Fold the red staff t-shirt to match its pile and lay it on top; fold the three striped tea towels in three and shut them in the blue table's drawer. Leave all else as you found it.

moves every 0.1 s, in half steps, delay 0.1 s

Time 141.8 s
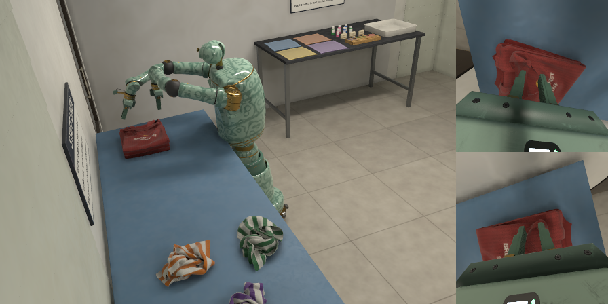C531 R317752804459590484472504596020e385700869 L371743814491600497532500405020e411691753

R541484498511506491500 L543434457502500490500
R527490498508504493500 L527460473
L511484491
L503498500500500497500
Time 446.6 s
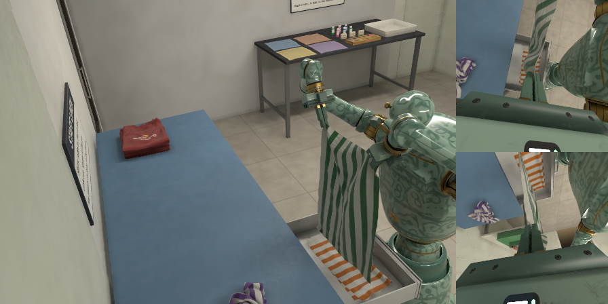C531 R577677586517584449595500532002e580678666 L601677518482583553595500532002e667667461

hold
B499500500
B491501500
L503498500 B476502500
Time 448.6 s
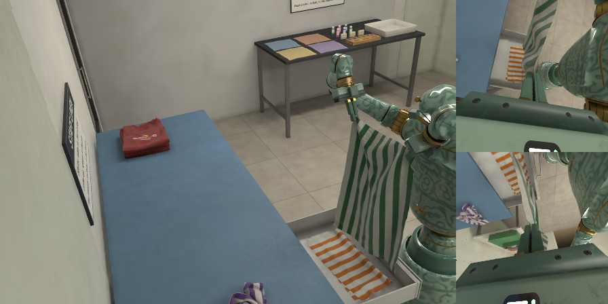C531 R607677594517584449595500532002e610678674 L631677525482583553595500533002e698667469

hold
R501512504504500502500 L501512502496500498500e495508497
R499524508508500503500 L501524502493500498500e489514494
R499530508508500503500 L501530502492500497500
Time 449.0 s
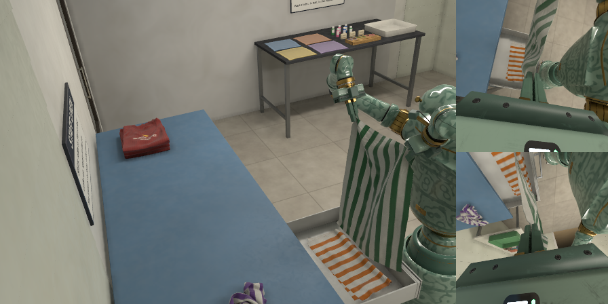C531 R607679594516586451595500532002e610678674 L631679526482584551594500533002e697668469

R499530508508500503500 L501530502492502497500
R501530510510500502500 L501530504490502498500
R499528511510500502500 L501528504490500498500
R499528511511498504500 L501530502492500497500
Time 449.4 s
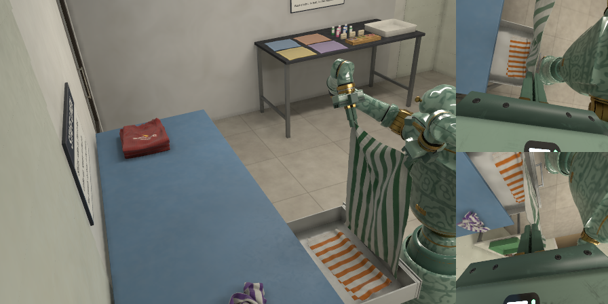C531 R607686596515589457595500532002e610680676 L631685526484587546595500532002e696669468

R501526510510498505500 L501528502492500497500
R502516506 L503516500
R501506502 L501504502497500500500
hold
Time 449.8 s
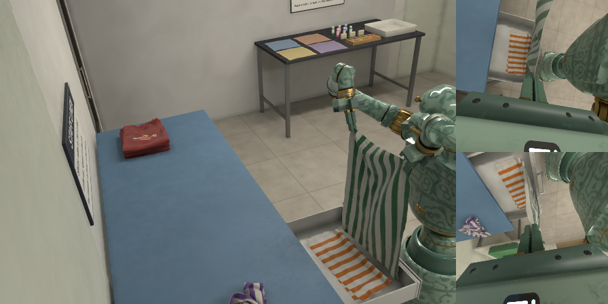C531 R607690598513591461594500533002e610680677 L631690526486590542595500532002e695670468

hold
hold
hold
hold
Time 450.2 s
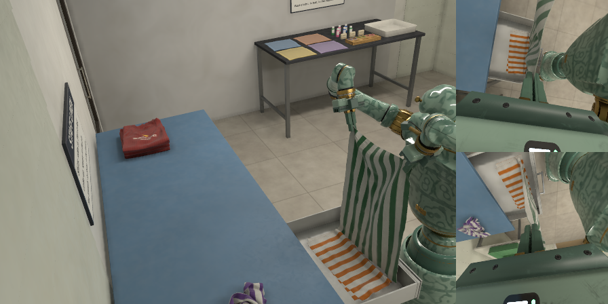C531 R607690598513591462594500533002e610681677 L631690526486590541595500532002e695669468

hold
hold
hold
hold
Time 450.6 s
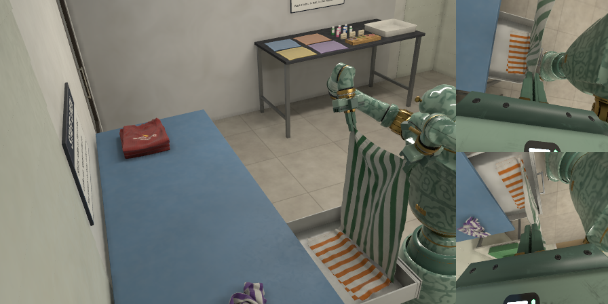C531 R607690598513591461594500533002e610680677 L631690526486590541595500532002e695669468

hold
hold
hold
hold
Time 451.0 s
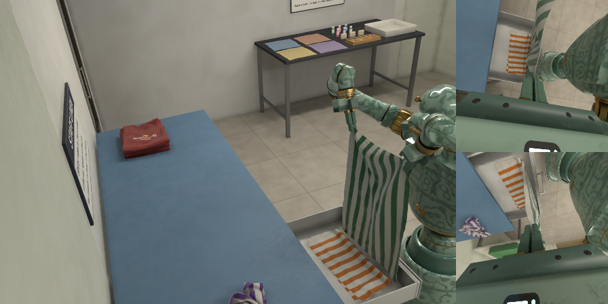C531 R607690598513591461594500533002e610680677 L631690526486590541595500532002e695669468

hold
hold
hold
hold
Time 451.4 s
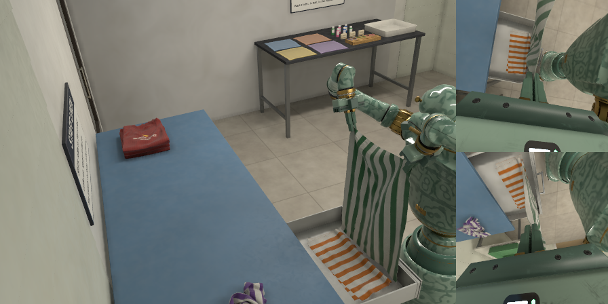C531 R607690598513591461594500533002e610680677 L631690526486590541595500532002e695669468

hold
hold
hold
hold
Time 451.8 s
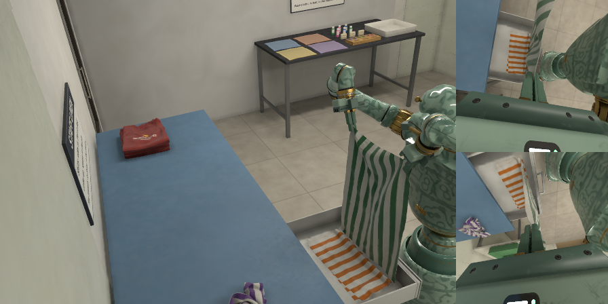C531 R607690598513591461594500533002e610680677 L631690526486590541595500532002e695669468

hold
hold
R501500502503500500500 L503500497497500500500
R501500504 L503500497496500498500
R501500504504500502500 L503500497495500497500
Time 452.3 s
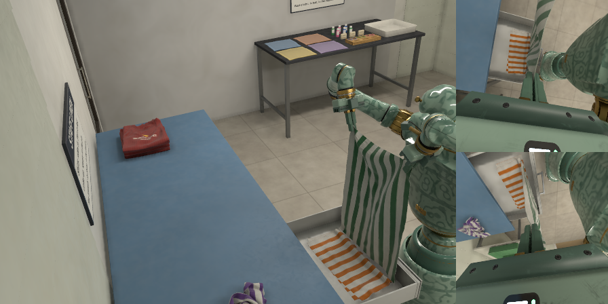C531 R607690598513592462594500533002e610680677 L631690526486590541595500533002e695669468

R500500506504502502500 L503500497495500497500
R501500504504500502500 L505500496494500500500
R501500504506500500500 L505500496494500500500
R501500504506500500500 L503500497493500498500
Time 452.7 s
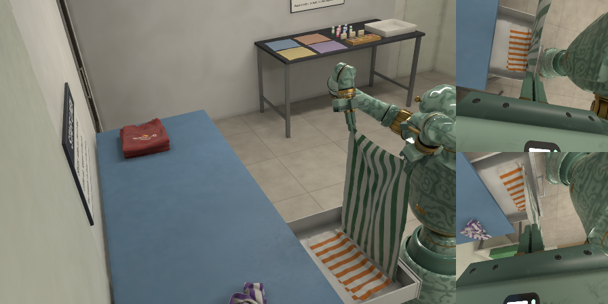C531 R606690599512593465595500532002e611679677 L632691525487592537595500533002e695668469

R501500504504500502500 L503500497
hold
L502498499499502498500
hold
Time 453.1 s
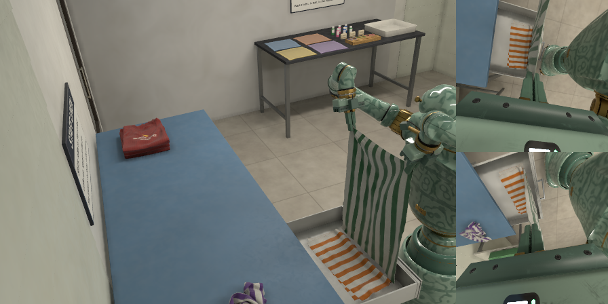C531 R606691600511594467595500532002e611678676 L632691525488593534595500533002e695667470

L501500502500500500500
L501500502
hold
hold
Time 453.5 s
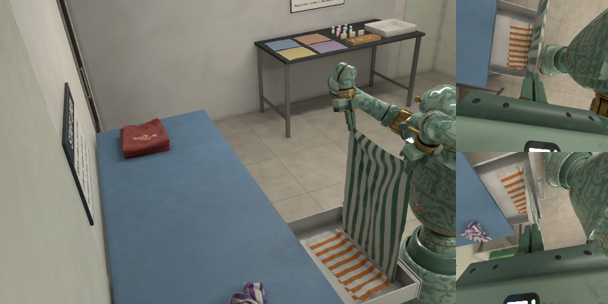C531 R606691599511594467595500532002e611678676 L632691525489593534595500532002e694667470

hold
hold
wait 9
R497508500 L499508498
R494518500 L496518498497500500500
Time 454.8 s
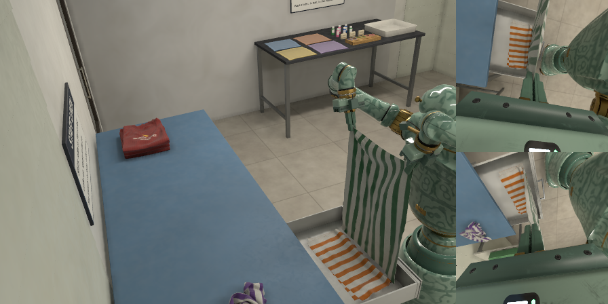C531 R606691599511594467595500532002e611679676 L632691525489593534595500532002e694667470

R493524498 L495524497
R493522498501500502500 L493522498497500500500
R486518496 L488518495497500500500
R479514494503500500500 L479514492496500498500
